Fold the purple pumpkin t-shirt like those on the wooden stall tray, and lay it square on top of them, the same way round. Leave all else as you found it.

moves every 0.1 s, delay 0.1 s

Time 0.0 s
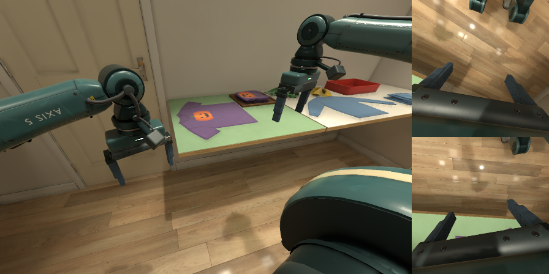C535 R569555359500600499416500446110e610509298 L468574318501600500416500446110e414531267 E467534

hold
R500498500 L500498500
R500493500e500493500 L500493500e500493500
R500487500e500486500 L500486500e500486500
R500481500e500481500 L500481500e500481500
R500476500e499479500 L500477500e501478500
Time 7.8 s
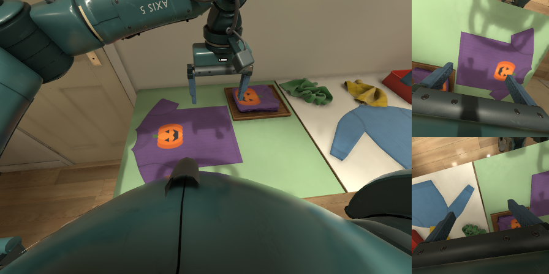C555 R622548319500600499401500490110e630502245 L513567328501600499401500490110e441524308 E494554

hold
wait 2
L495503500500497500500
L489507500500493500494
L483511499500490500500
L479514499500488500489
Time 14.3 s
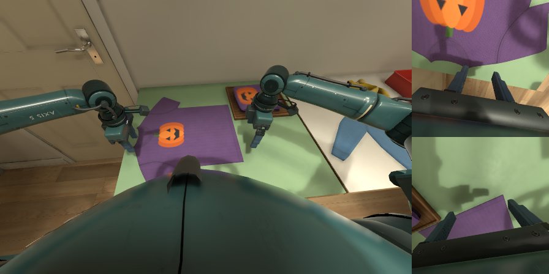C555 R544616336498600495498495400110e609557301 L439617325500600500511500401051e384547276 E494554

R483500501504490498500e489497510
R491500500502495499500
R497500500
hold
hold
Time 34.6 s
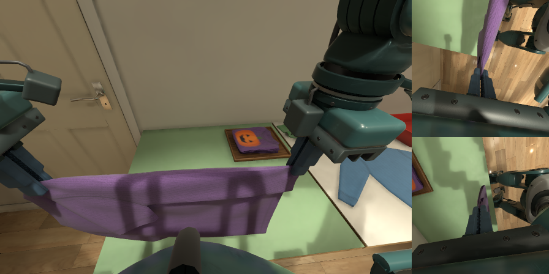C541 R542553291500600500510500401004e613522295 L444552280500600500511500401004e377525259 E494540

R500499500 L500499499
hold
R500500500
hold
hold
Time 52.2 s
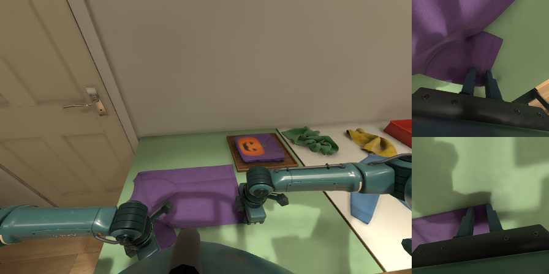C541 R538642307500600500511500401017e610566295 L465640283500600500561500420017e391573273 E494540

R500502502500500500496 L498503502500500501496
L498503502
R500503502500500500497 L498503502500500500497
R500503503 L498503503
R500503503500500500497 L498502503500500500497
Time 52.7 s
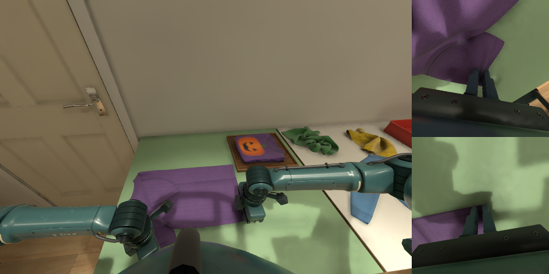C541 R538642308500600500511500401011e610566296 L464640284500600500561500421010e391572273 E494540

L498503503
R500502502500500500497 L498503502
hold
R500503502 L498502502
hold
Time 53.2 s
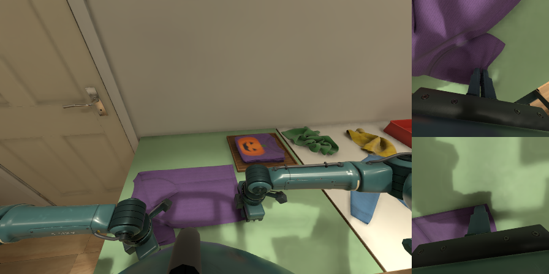C541 R538642308500600500511500401000e609566296 L464640284501600500561499420005e390572272 E494540

L499503501
hold
hold
hold
hold
hold
hold
hold
L499502501
hold
L499503501
hold
hold
hold
hold
hold
hold
hold
hold
R501504501
hold
R501503501
hold
hold
L499502501
hold
L499503501
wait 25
R500498501499501500500
R500494500499501499520
R500494500
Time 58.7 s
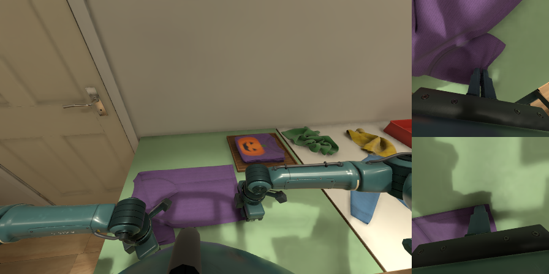C541 R538641309500600500510500401000e609566296 L463640285501600500561499420005e390572272 E494540

hold
hold
hold
hold
hold
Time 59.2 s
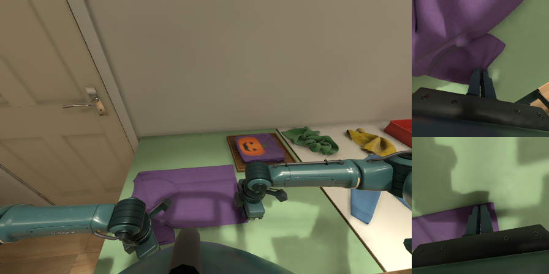C541 R538640309501600500510500401013e609565296 L463640285501600500561499420005e390572272 E494540

hold
R500500501500500500520
hold
hold
R500500500
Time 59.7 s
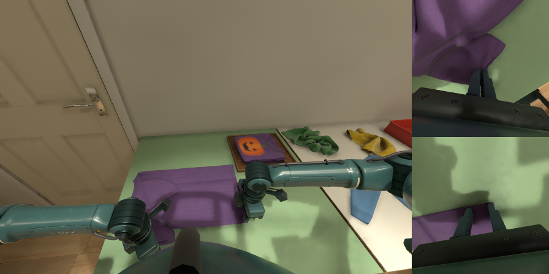C541 R538640309501600500510500401040e609565296 L463640285501600500561499420005e390572272 E494540

hold
hold
R500501500
R500503500
R500504500
R500504500
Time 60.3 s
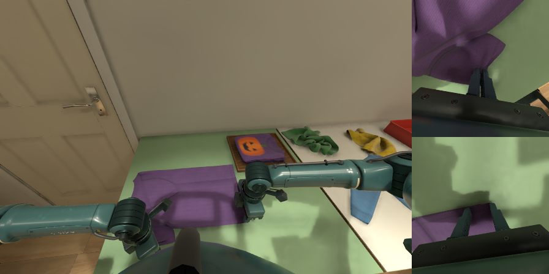C541 R538641309500600500510500401040e609565296 L463640285501600500561499420005e390572272 E494540

R500503500
R500503500
R500504500
R500504500
R500504500
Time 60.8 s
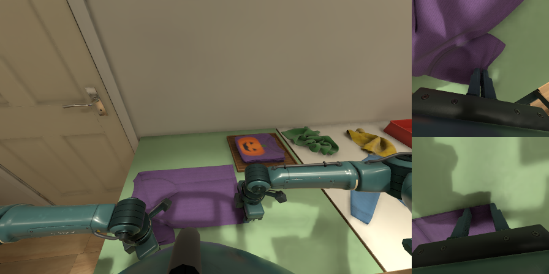C541 R538642309501600500510500401040e609566296 L463641285501600500561500420005e390572272 E494540

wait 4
R500503500
hold
hold
R500503501500500500494
hold
R500503502499500500490
R500503502
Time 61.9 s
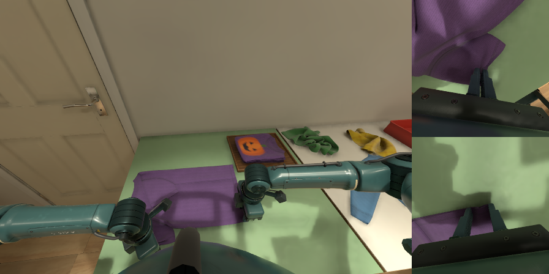C541 R538642309501600500510500401029e609566296 L463640285501600500561499420005e390572272 E494540

R500504502500501500496
R500503502
R500503501500500500495
R500503502
R500504502499500500495
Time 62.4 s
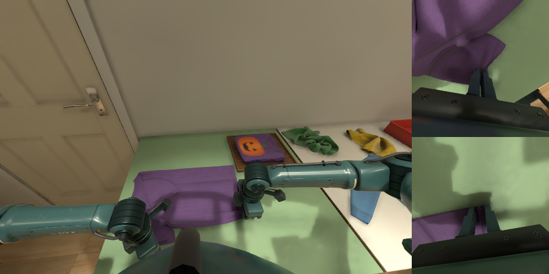C541 R538642310500600500510500400020e609566296 L463640285501600500561499420005e390572272 E494540

hold
R500503501499500500495
R500503502500500500500
R500503502500500500496
R500504502
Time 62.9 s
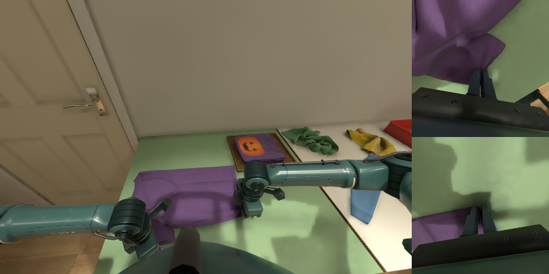C541 R538642311500600500510500400005e609566297 L463640285501600500561499420005e390572272 E494540

hold
R500503501
hold
hold
R500504501
hold
R500503501
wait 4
R500504500
hold
hold
R500503501
hold
hold
R500504500
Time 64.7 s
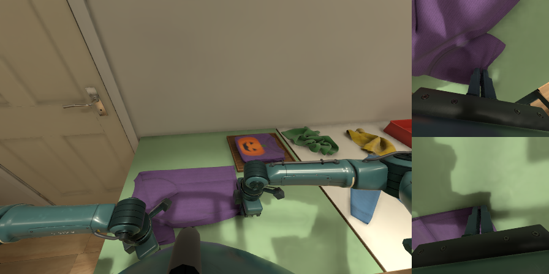C541 R538642312500600500510500400005e608566297 L463640285501600500561500420005e390572272 E494540

hold
R500503500
hold
hold
hold
R500504500
hold
hold
hold
R500503500
hold
hold
R500504500
hold
hold
R500503500
hold
hold
R500504500
hold
hold
R500503500
hold
hold
R500504500
hold
hold
R500503500
hold
hold
R500504500
hold
R500503500
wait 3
L499499502500501502500
R500502500 L499496504500502503500
L500493506499503503500
R500501501 L500490507499505503500
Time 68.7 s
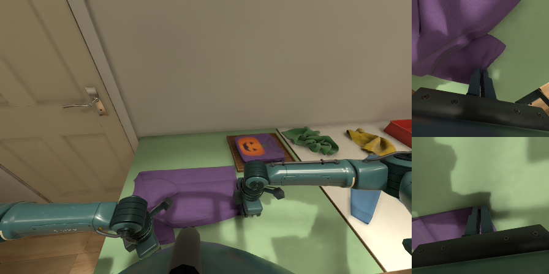C541 R538642311500600500510500400005e608566297 L463639286497600499558501419005e391571274 E494540

R500499501 L499487509499506504500
R500498501500499500500 L499486511499506505500
R500497501498499500500 L499485511499507506500
R500496502497500500500 L499484512499508506500
R499495503497500500500 L499484513499508506500
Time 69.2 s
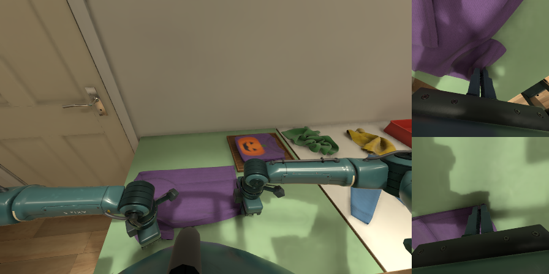C541 R538641312501600498510498401005e608566297 L463632291489599498548504413005e394568279 E494540

R499495504497500500500 L499486513499507506500
R500496505497500500500 L499486513497507506500
R500496504497500500500 L499485514495508505500
R500495504496500500500 L499484515495508505500
R500495505495500499500 L499484515495508505500
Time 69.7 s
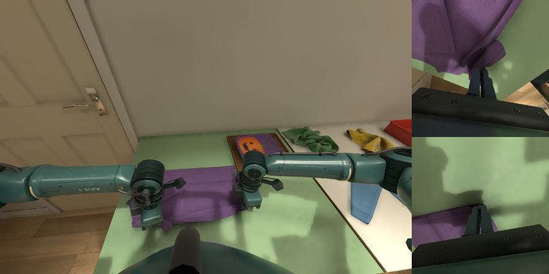C541 R538638314501600491510491401005e607564298 L462623299477597495533503406005e401562288 E494540

R500495506494500499500 L499485516495508505500
R499495507494500500500 L499486516495508504500e510482512
R499495508494500499500 L498487516495508504500e511476513
R499495508494500499500 L498489516495507505500e513475513
R499496507493500500500 L499492516495507505500e514477512
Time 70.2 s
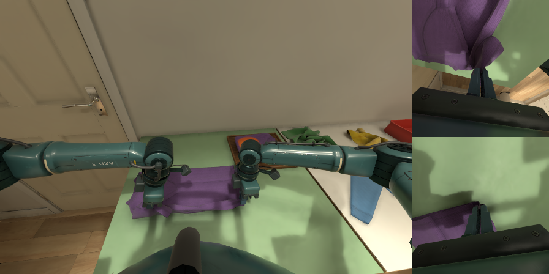C541 R537635318502598480510480403005e604563301 L461615307468594490519496402005e407552294 E494540

R499497506493500500500 L499495516495508504500e513479510
R500499506493500499500 L498499516495508501500e508484506
R499500506494500499500 L498503517494508497500e503494502
R499502505494500499500 L498506516493508495500e500501500
R500503505493500499500 L498509516494508495500
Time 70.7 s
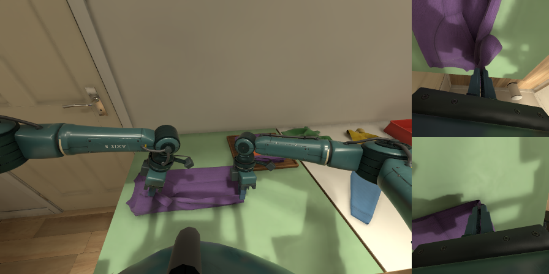C541 R537635321503595468510467406005e599564304 L460615316467593484504485401005e411546297 E494540

R500503504493500499500 L498511516494508495500
R499503504493500500500 L498512516494507495500
R499503504493500500500 L498513515494507495495
R500503504493500499500 L498514515494508495500
R500504504493500499500 L498514515493508495500
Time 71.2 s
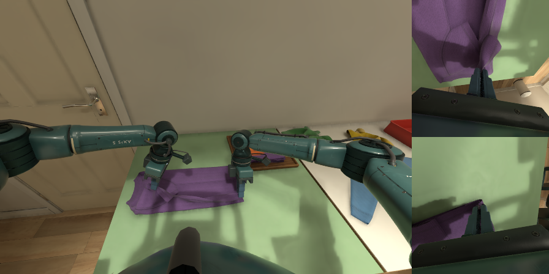C541 R537636323505589455509455411005e593566306 L459622325473594477488473404003e413550298 E494540

R499504504494500499500 L499513515494508495500
R500503503495500500500 L499512515495507495500
R500502502495500500500 L498512514496506495500
R500502502495500499500 L498513514496506495500
R499502503495500499500 L498514513496506495500
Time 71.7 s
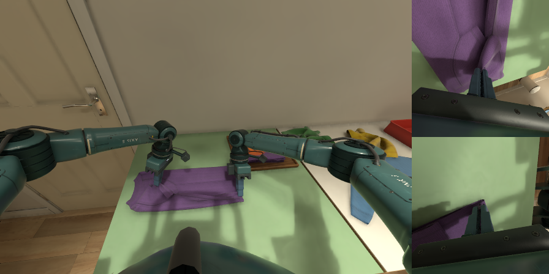C541 R536638325505584446509446416005e589568308 L459628332478593472475466409003e417554299 E494540

R500503503496500500500 L499513513497505495500
R500502502496500500500 L499512512497505496500
R500502501497500499500 L499511509497505496500
R500502501497500499500 L499510508498504497500
R500501501498500500500 L499508507499503497500
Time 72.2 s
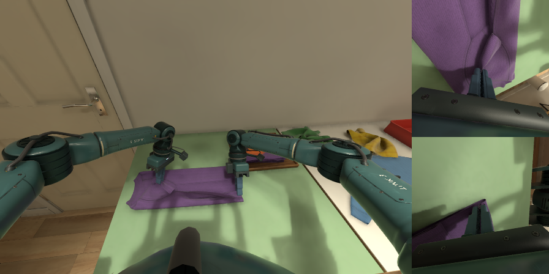C541 R536639326506580440508440420005e584569309 L458635338483593467463463414003e422558300 E494540

R500501501498500500500 L499506505499502498500
hold
hold
hold
hold
R500498501500500500504 L500499501500500500515
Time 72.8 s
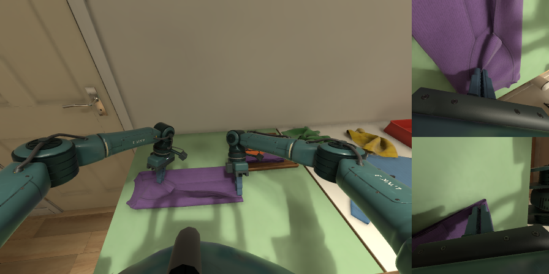C541 R536639326506578438508438422005e582570309 L458637340485593467461463416003e425560301 E494540

R500497501500500500512 L501498501499500500514
R500496501 L501497501
R500496501501500500509 L501497501500501500510
R499496501 L500497501
R499496501500499500509 L500497501500500500516
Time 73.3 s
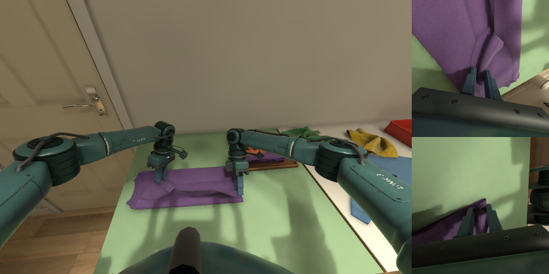C541 R536637327506579439508439421025e583569309 L458636340484593466460463416022e425560301 E494540

R500496501 L500497501
R500496502 L501497501
hold
hold
hold
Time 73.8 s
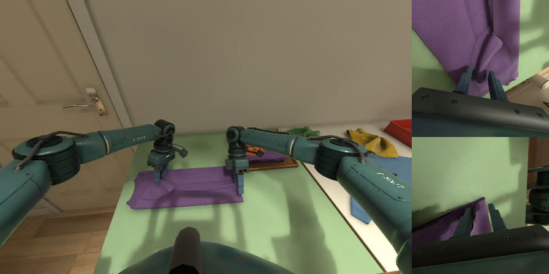C541 R536636327507579439509438422034e582568310 L458634341484593466460463416034e425559301 E494540

hold
R500500502501500500500 L500497499501501499500
R500500504 L500494498502501498503
R500499506502500500500 L500493498502500498500
R499499506 L500495498502499499494
R500499506502500501500 L500496497503500499500
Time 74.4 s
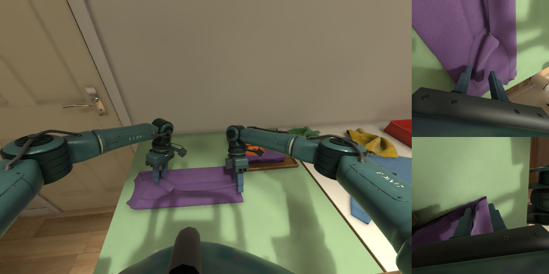C541 R536635329507580440509440420034e582568310 L458632340486594469459466415037e422558301 E494540

R500499506 L500497496503500499489
R500498505501501500500 L500498495504500498500
R499498505502501500500e499495502 L500500494504500498494
R500498505e500494502 L500501491505500497500
R500498504501500500500 L500502487505500497493
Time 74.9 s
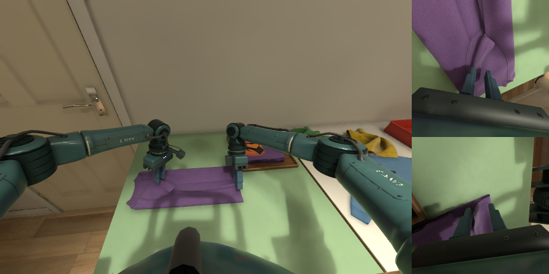C541 R536635332506582443508443419034e581566311 L458631336490597477458475413019e414556297 E494540

R499498503501500500500 L500502485506500497500
R499498503502500500500 L500503484506500497496
R500498503502500500500 L500503484505500497500
R500498503503500500500 L500504486505500497494
R500497503504500501500 L500504491506500497500
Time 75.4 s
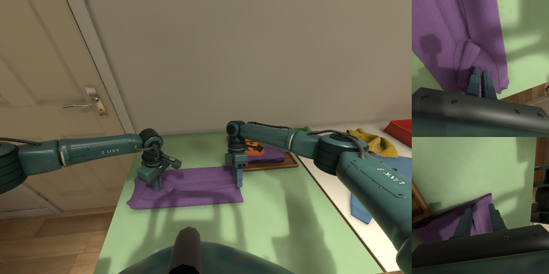C541 R536634334506584446508445417034e582565311 L458633328495599487457486411000e404556292 E494540

R500497502505500501500 L500504494506500497500
R500497502505500501500 L500506497505500498500
R500497502505500500504 L500508499504500498500
R499497502505500500500 L501509501504500498500
R499497501505500501497 L501508502504500498500
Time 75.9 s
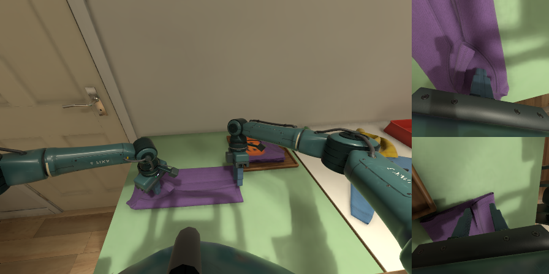C541 R535632335505589454509454412038e586563311 L458636327499600497457497410000e400557288 E494540

R500496501505500501500 L501506503
R500496501505500500500 L502503504501500500500
R500496501505500500500 L503501506
R499496502505500501500 L503500507
R499496502505500501500 L504500508
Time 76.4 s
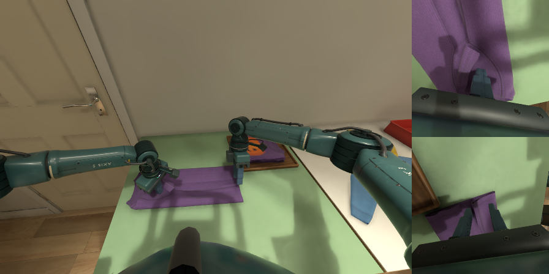C541 R535630336504592462510462408035e589562310 L459638329500600499457499410000e401558289 E494540

R499496501505500500500 L505500510
R500495501505500500505 L505500510
R500495501505500501500 L505500510
R499495501505500501500 L505500511
R499495501505500500500 L506500511
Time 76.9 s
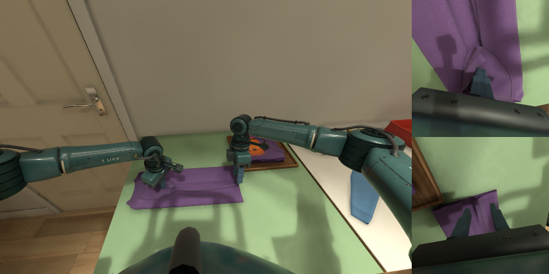C541 R535628336503596471510471405040e593560309 L462638335500600499457499410000e405559291 E494540

R499495501505500500500 L505500511
R499495501504500501500 L505500511
R499494501505500501503 L505500510
R499494501505500500500 L505500510
R499494501505500500495 L504500509
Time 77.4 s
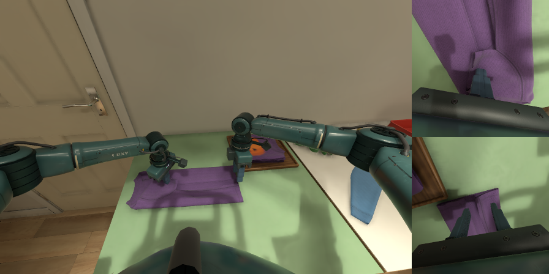C541 R534624337502598481510481402043e596558308 L465638341500600499457499410000e411560295 E494540

R499494501505500501500 L503500508
R499494500505500501500 L504499506
R499493500505500500500 L503497505501500500514
R499493500505500500500 L502494505501500500507
R499493500505500501500 L502491505500500500509
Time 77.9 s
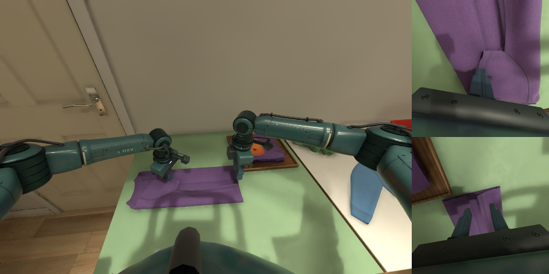C541 R534621337501600490511490401038e599556307 L467637344500600500457500410004e413559296 E494540

R499493501505500501504 L502488505
R499493500505500501500e504493499 L502485504
R499493500505500500500 L501483503
R499494500504500500500 L501483502
R499496500502500500500 L500489501
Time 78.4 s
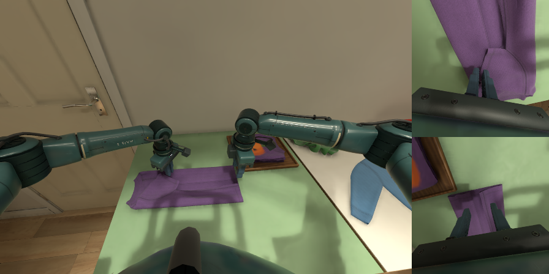C541 R533617338500600500511500401042e601553306 L468629346500600499457499410008e413556297 E494540

L500497500500500500505
R500500500500500500503
hold
R500500499500500500497 L501500500500500500497
hold
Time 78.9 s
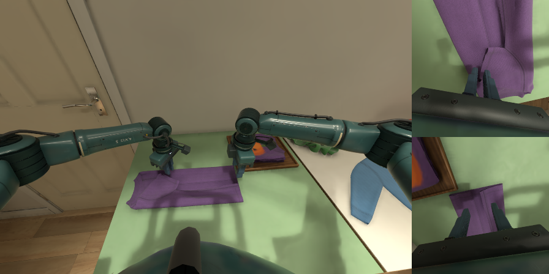C541 R533616337500600500511500401045e601553306 L468628346500600499457500410013e413555297 E494540

L500500500
L500500500500500500507
hold
L500500500
hold
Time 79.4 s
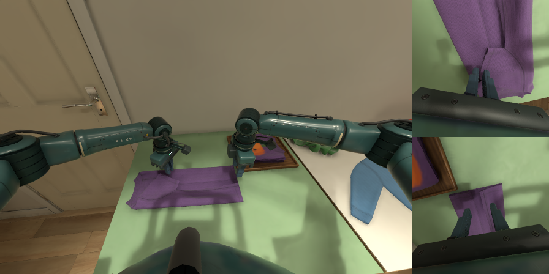C541 R533616337500600500511500401040e601553306 L468628346500600499457500410010e413555297 E494540

hold
Re501504500 L500499500e499500501
R500499500e502507500 Le498503501
Re502508500 Le497506500
Re501508500 Le497508500
Re501510500 Le497509500
